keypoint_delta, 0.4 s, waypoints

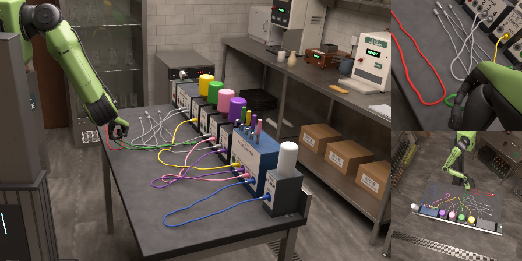R -325 782 1534, -11 99 -7, 64 13 76, 0, tips 18 37 107, 19 52 109, 6 45 65, -10 42 57. Base. Camera 845, 2 42 91, 100 -4 0

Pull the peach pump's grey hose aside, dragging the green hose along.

R487522495497499493499501503t500505497i501495497m500500500r500499501 B500500500
